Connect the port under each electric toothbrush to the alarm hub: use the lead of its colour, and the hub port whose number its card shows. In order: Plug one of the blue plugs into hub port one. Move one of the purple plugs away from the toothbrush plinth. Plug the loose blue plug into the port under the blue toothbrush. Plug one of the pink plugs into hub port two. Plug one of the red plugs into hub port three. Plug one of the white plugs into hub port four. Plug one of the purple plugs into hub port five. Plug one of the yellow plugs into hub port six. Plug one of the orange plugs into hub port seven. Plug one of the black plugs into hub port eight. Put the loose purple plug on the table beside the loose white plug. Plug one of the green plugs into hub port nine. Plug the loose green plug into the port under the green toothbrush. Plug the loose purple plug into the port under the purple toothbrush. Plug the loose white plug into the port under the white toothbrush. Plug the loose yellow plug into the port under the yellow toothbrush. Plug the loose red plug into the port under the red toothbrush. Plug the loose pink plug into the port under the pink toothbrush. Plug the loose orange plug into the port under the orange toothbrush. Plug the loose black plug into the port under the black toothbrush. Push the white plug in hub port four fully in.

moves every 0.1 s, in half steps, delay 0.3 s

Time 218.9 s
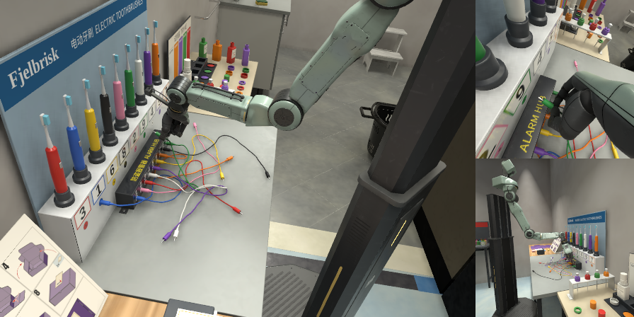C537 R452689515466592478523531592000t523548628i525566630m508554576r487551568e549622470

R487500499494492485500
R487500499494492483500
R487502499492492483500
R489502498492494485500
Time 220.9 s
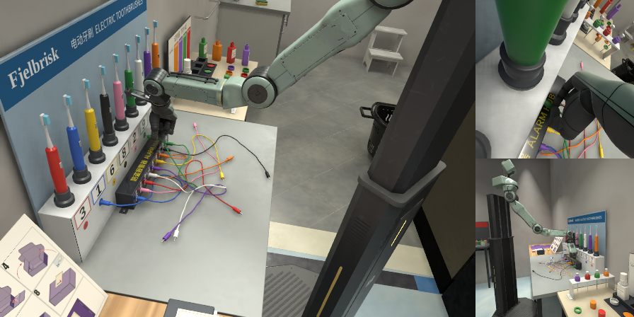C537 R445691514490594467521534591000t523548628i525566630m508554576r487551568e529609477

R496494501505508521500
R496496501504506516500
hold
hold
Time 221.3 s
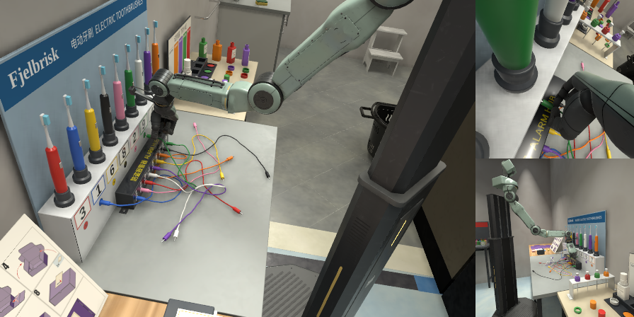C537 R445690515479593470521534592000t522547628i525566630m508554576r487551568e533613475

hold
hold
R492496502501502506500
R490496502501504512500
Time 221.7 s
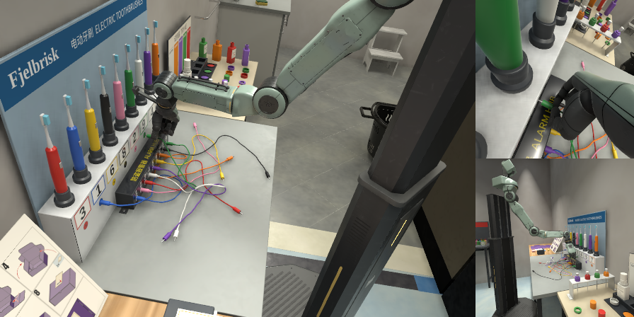C537 R445690515475592471521534592000t522547628i525566630m508554576r487551568e537615474

R488496503501506514500
R488496503503504514500
hold
R492494502501502504500
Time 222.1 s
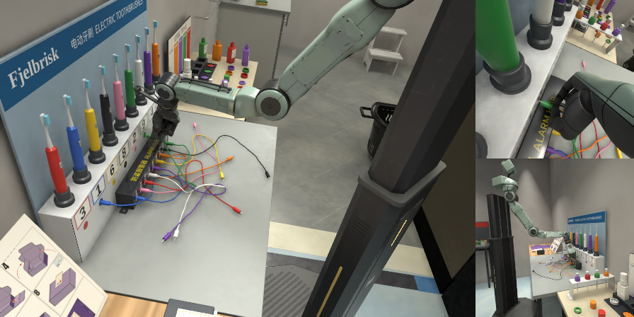C537 R444690515469591472521535591000t522547628i525566630m508554576r487551568e539616473

hold
R492496502500500502500
hold
hold
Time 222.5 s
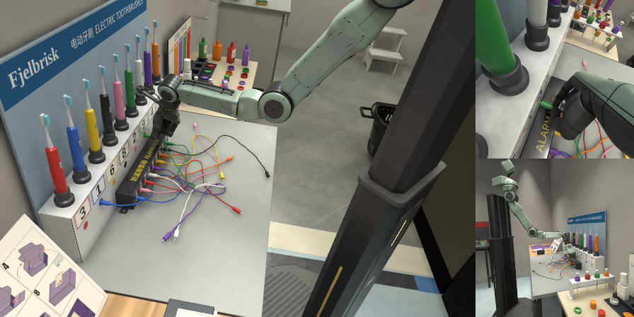C537 R443690515465590474522535591000t522547628i525566630m508554576r487551568e541618473

R489496505501500504500t502513493i502488493
R485496506501502506500t504520487i504481487m500500501r500500501
R483496506501502506500t505526483i505476483
R481494505501502506500t506526482i506475482
R477494506m500500499r500500499
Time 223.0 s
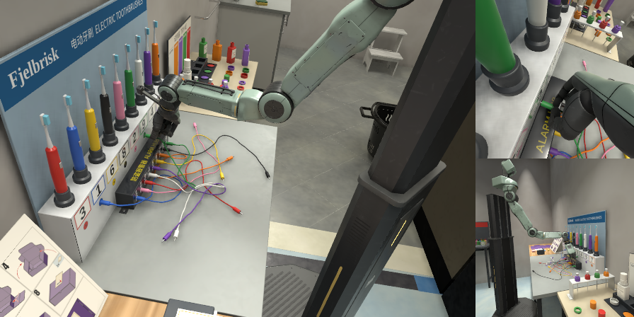C537 R443690515465590474521535591000t521547628i525566630m508554576r487551568e541618473

R475494506501500504500t506526481
hold
R475494506501500504500
hold
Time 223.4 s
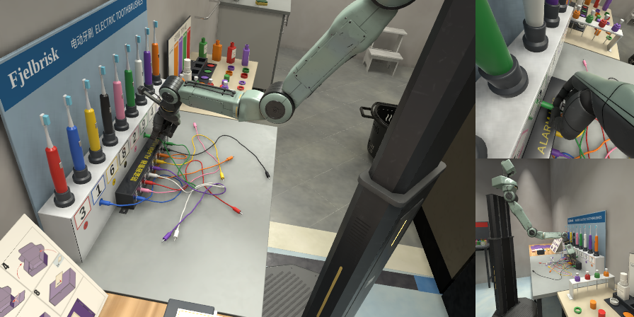C537 R443690515462589475522535591000t521548629i525566631m508554577r487551568e541618472

hold
R473494507500494502500
R471492509500490502500
R471492507501492504500
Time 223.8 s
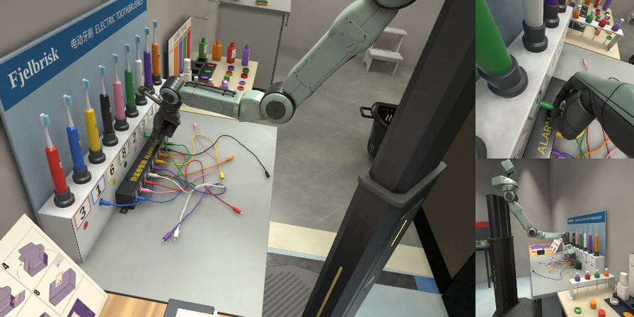C537 R443690515461589475522535591000t521548629i525566631m508554576r487551567e542618472

hold
hold
R471490507500500502500
R470490505
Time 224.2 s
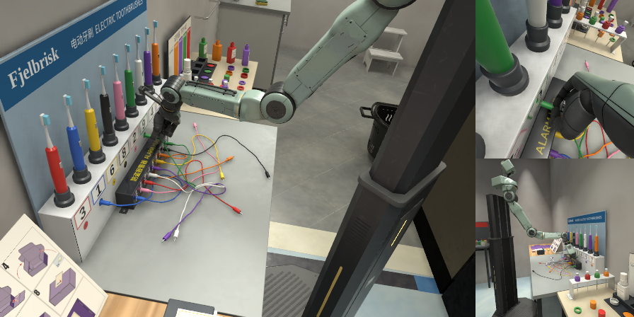C537 R443690515462589474517535592000t521548629i525566631m508554576r487551567e542618473

R470494505
R470496505501500504500
hold
R470494505
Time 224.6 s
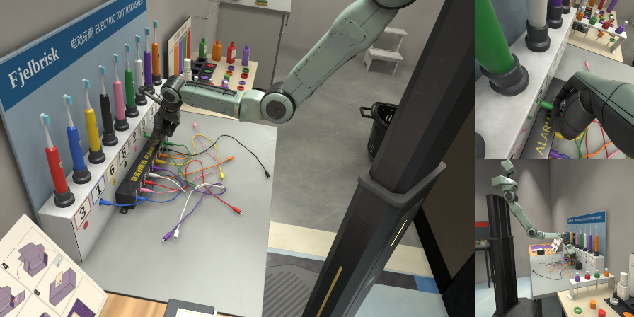C537 R443690515463589474518535592000t521548629i525566631m508554576r487551567e542618473

R470492505
hold
hold
R466492506
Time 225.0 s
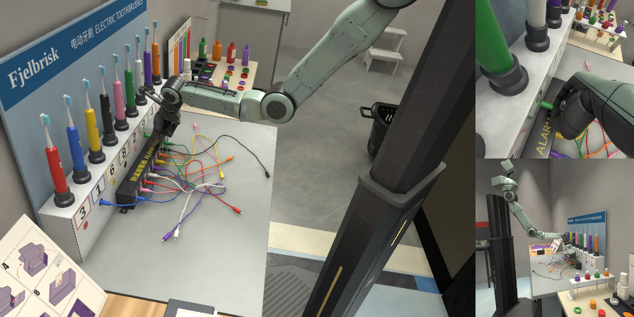C537 R443690516462589474518535592000t521548629i525566631m508554576r487551567e542618473

R465492506
hold
hold
hold
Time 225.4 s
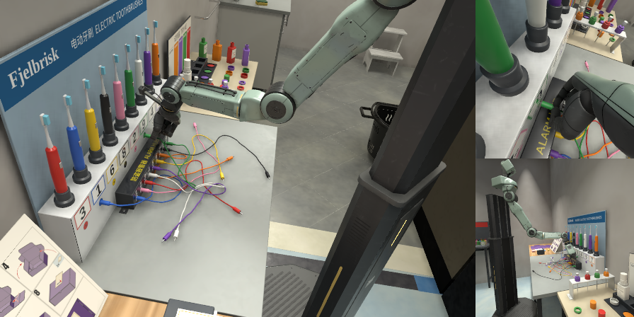C537 R443690516462589474518535592000t521548629i525566631m508554576r487551567e542618473

R465494507
R465496507
R465498507
R465500507
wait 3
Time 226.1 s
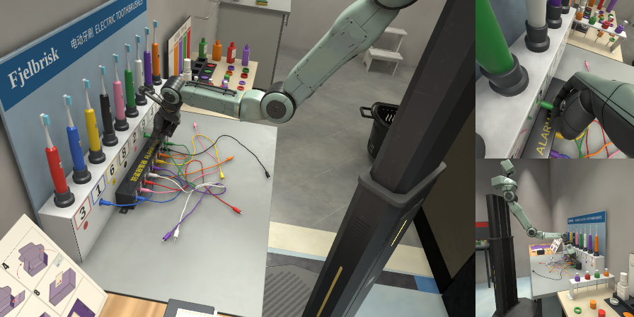C537 R443690516462589474518534592000t521548629i525566631m508554576r487551567e542618473

R464496505
R464492505
R465488506
R465486506
R465484507
hold
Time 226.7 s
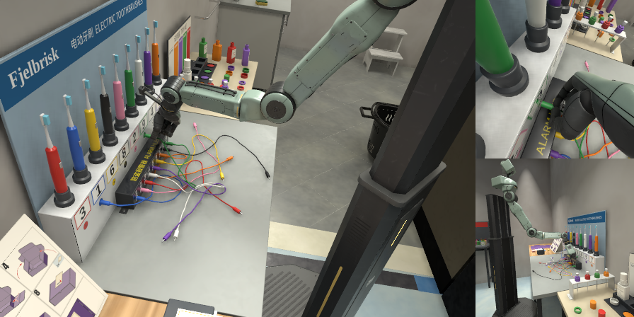C537 R443690516462589474518534592000t521548629i525566631m508554576r487551567e542618473

R470488505
hold
hold
R470490505
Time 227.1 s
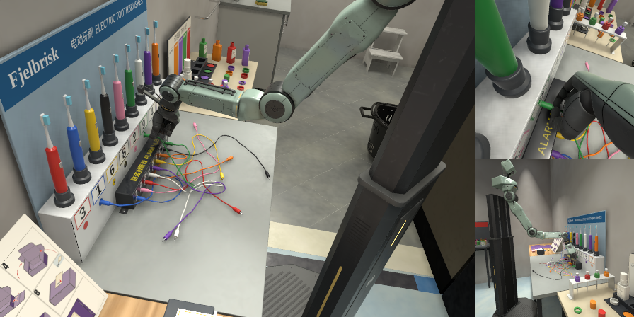C537 R442690516462589474518535592000t521548629i525566631m508554576r487551567e541618473

R472492505t506526482
R476492504t504518488i504482488m500500503r500499503
R481492505t502501496i501498496m500499507r500497507
R486492503500498502500t502488501i499510500m500499512r500497509
R490492502500496502500t501485502i498512500r500498508
R492494502500494502500t500486502i498513501m500500506r500500506
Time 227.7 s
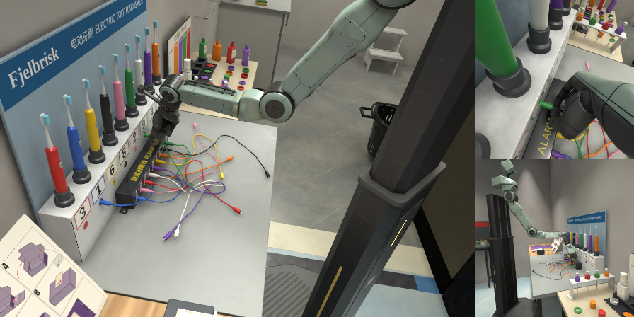C537 R442689516462589474518535592000t521548629i525567631m508554576r487551568e541618473

R502502501t500495499i499505500
R504500501500498500500t500500499i500500501
R504498499500498500500i500498500m500500501
R502500500
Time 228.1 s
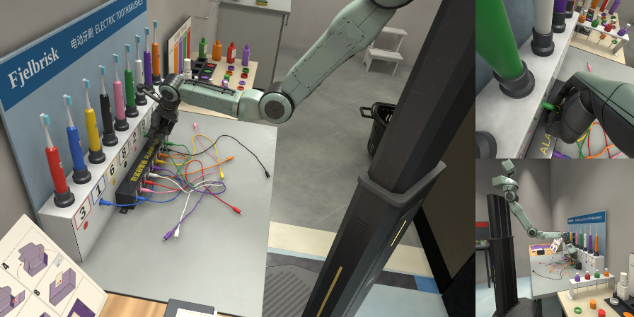C537 R440689516462589473515534593012t522535630i523578630m508552588r487548579e542618473

hold
hold
hold
R502492501
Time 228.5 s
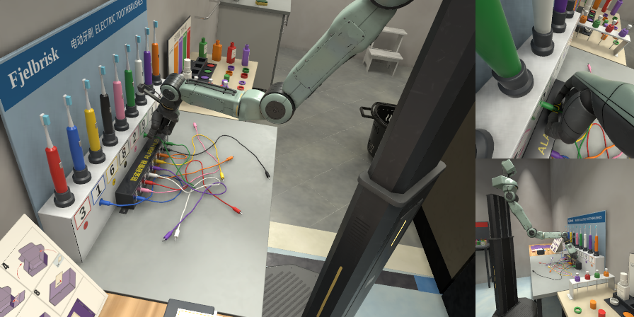C537 R441688516462589473514534593012t522534629i523578630m508552590r487548580e543618473

R509482502
R524470498
R539460493500498500500
R552460477502492500500
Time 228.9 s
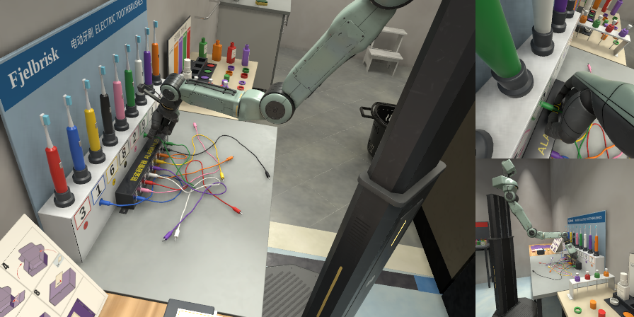C537 R441688516462589473514534593012t522534629i523578630m508552590r487548580e543618473

R559466455504482499500
R552482426508470500500
R542496401511460502500
R534504387513452501500
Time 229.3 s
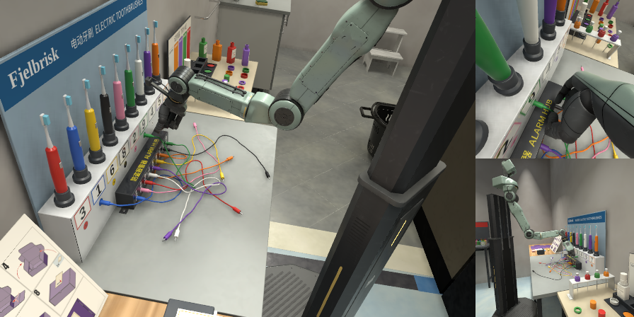C537 R449680514463589473512534593012t522534629i523578630m508552590r487548580e551623470

R529504380513448503500
R528504378512448505500
R528502378510446508500
R529500380510446508500
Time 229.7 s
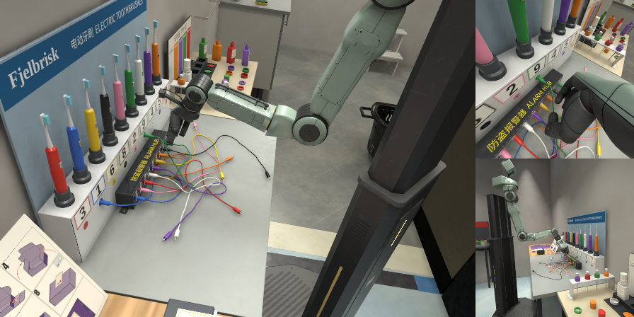C537 R460678491472591471480524595012t522534629i523578630m508552590r487548580e572629460

R529504382511448510500
R527514389507452511500
R523524400504456509500
R520538413504462509500
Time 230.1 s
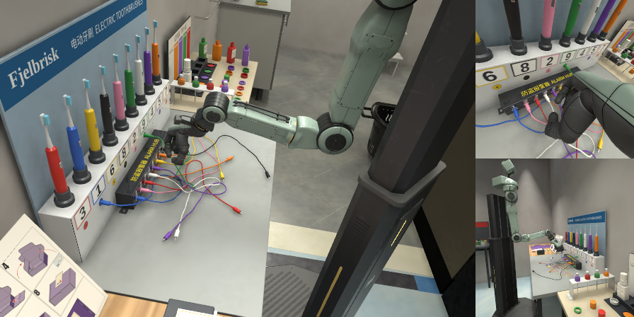C537 R466678467478593470447514584012t522534629i523578630m508552590r487548580e584630457

R517550426502466508500
R516554439501472506500
R513550450501478506500
R510538463499484504500
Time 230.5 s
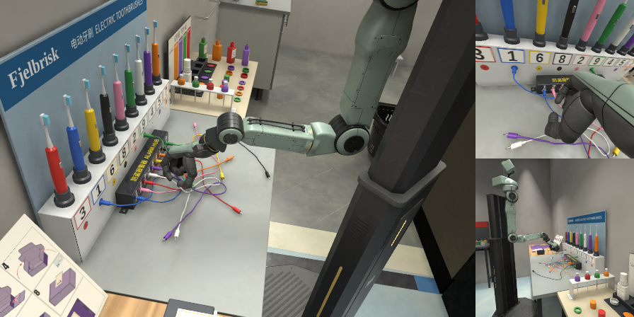C537 R471683445481594470422505563012t522534629i523578630m508552590r487548580e594630457

R507524476499490502500
R503512489
R501504498
hold
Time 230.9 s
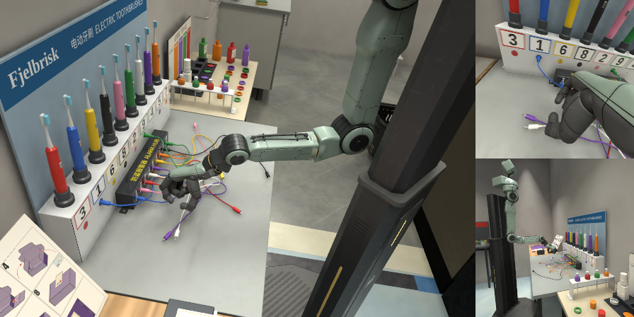C537 R474694434483593468413501548012t522534629i523578630m508552590r487548580e596630458

hold
hold
R493500487
R486502475
R478504460
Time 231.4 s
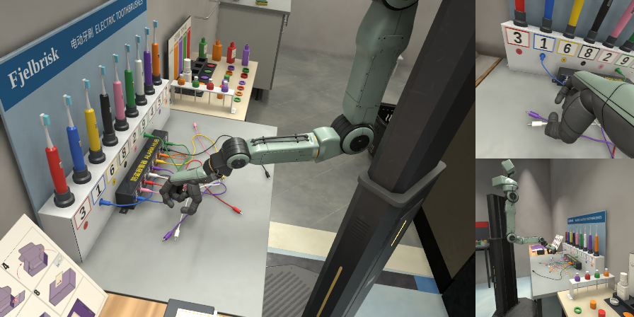C537 R475695433484593468412501547012t522534629i523578630m508552590r487548580e596630458

R473506449
R476510450
R480516460
R488524476
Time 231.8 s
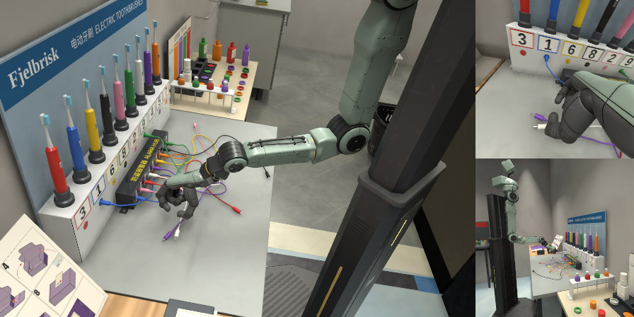C537 R472696427483593468412501547012t522534629i523578630m508552590r487548580e592630458

R496532491
R500536498
R500538502
R500538502
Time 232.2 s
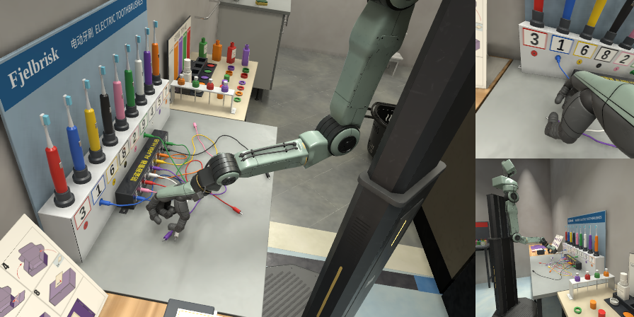C537 R467699418484593468412501547012t522534629i523578630m508552590r487548580e585630456

R500536500
R500532500
R503526503
R507516513
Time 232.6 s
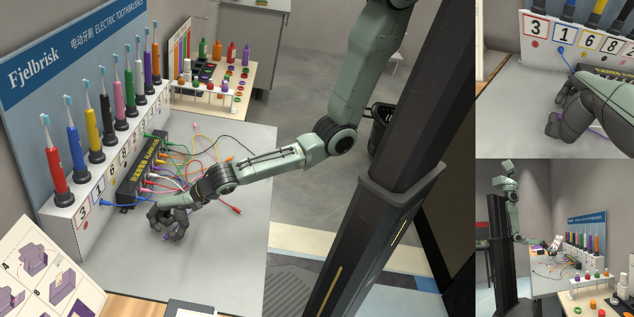C537 R467708418484593468412501547012t522534629i523578630m508552590r487548580e582630455

R511506518
R511502518
R510502514
R504504507
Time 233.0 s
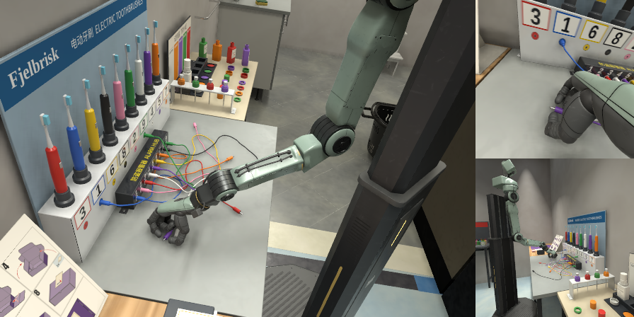C537 R468713419484593468412501547012t522534629i523578630m508552590r487548580e581630454

hold
R500504498t499499500
Rt500502499i501497499m500500498r500500498
Rt500506498i501494498m500499496r500500496
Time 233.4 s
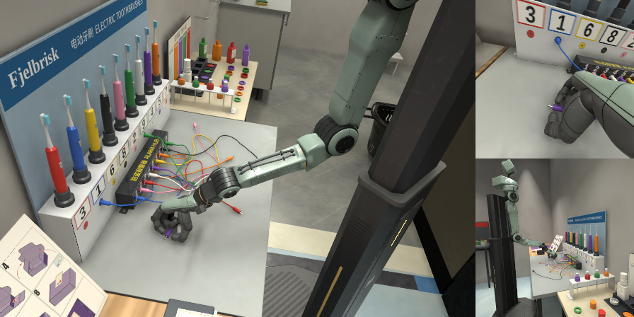C537 R469714422483593467412501547012t523535628i523578630m508552590r487548580e583630455

Rt501509497i502491496
R498502500t500509498i501492498m500500496r500500496
Rm500500496r500500497
Rm500500496r500500497
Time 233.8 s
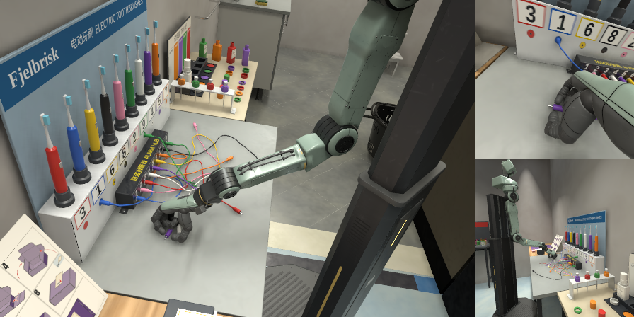C537 R469714422484593468412501547008t523537627i524575629m508552588r487548578e583630455

Rt500504499i500496499m500500496r500500497
Rt500504498i501496498m500500496r500501497
R500500500t500505499i501495499m500500496r500501497
R500494502t500506499i501494499m500501497r500501497
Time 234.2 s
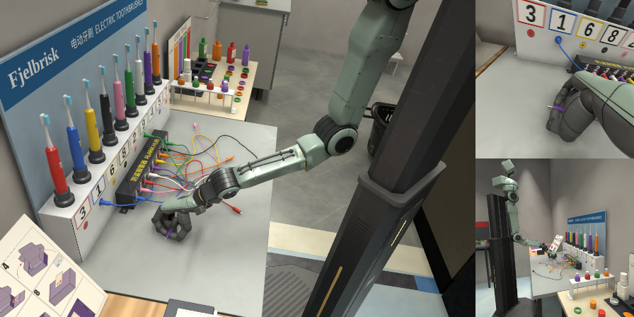C537 R469714422484593468412501547000t523543626i525570628m508552582r487548574e583630455

R501486504t500503500i500497500m500501498r500501497
R501470512500504500500t500502499i500498499m500502498
R502454524500506500500r500502499
R498440544500512498500t500504499i501496499
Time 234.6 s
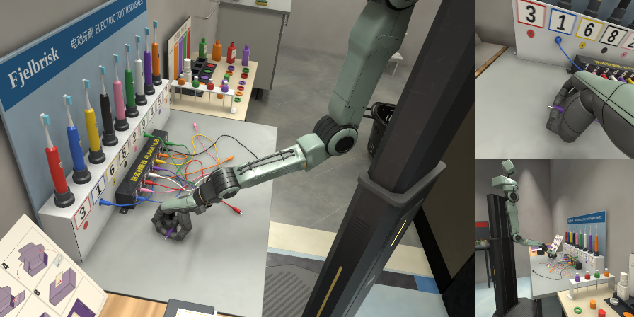C537 R469713422484593468412501547000t523543627i525569629m508552577r487550570e584630455

R495430563499518496500t500505498i501495498
R494422580499522494500t500506498i501494498
R493420590498524492500t500507497i501493497
R490430597498526492500t500508496
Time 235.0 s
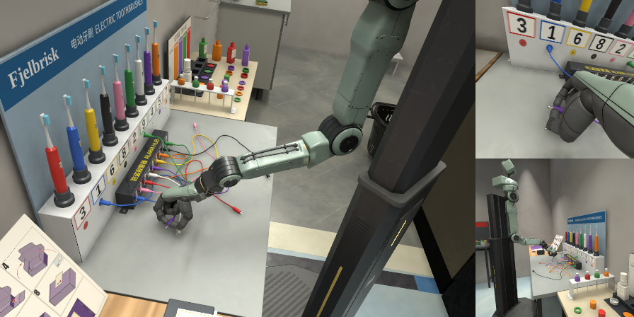C537 R469704428482593468414501551000t523543628i525569629m508554576r487552568e588630457

R489442601499528494500t501509496i502492496
R491458607499532494500i502491495
R491476615496534493500t501510495
R488490620496534493500i501490495
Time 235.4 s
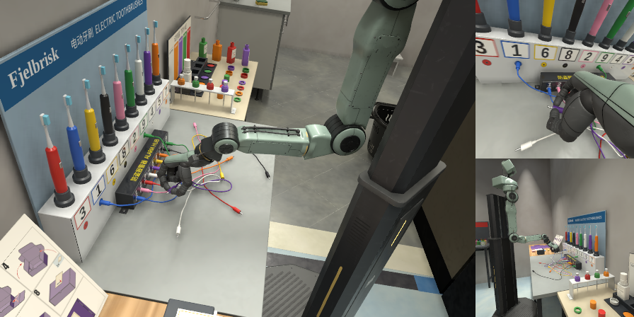C537 R468687447481593470425506566000t523543628i525569630m508554575r487552568e590630457

R489498624496534493500
R489500626496536493500
R489500626496536493500
R489500626496536493500
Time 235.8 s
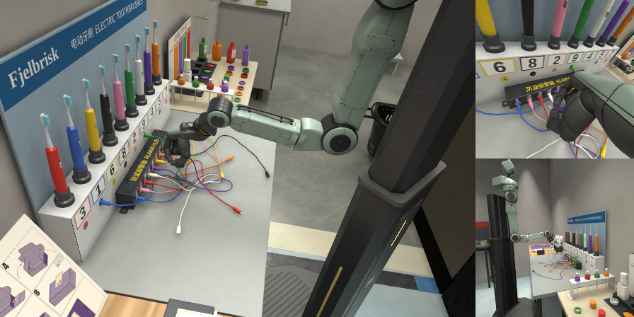C537 R466681472478593471444512582000t523543628i525569630m508554575r487552568e584630457

R489502626497536495500
R489502626495536495500
R489500624495534495500
R491504615495532495500
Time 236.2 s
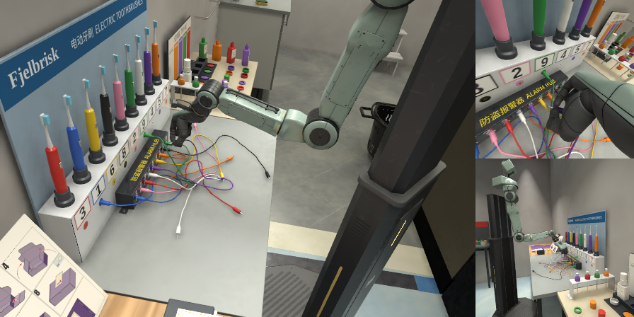C537 R463681503475593473471520594000t523543628i524568630m508554575r487552568e569628463

R492508605497530497500
R491512593497526497500
R493518582498524499500
R494520576498522499500
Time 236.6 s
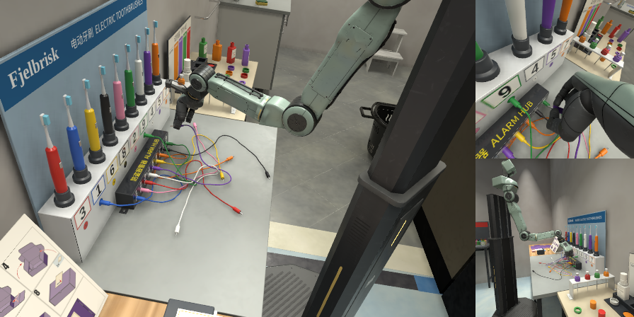C537 R461681527472592474493525597000t523543628i524568630m508554575r487552568e559625472

R495522573498520499500
R496520567498518499500
R497518556498516499500
R497510540498512500500
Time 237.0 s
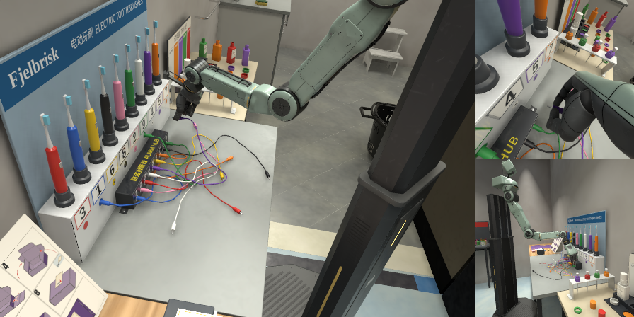C537 R460685546469592476511529595000t523543628i524568630m508554575r487552568e549619482

R498506525500508500500
R499502513t500508497i501492496
Rt500505498i501495497
Rt500504499i501496498
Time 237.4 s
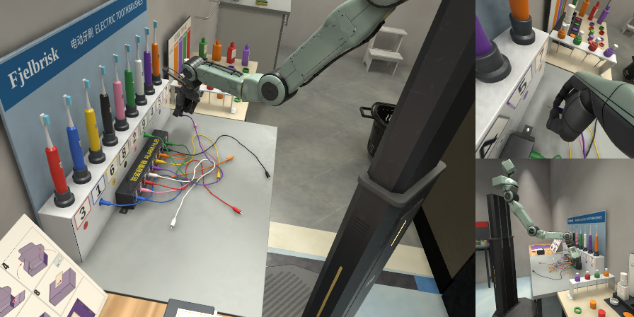C537 R458689558467591477522531592000t523543628i524568630m508554575r487552568e542613491

hold
Rt500504498
hold
hold
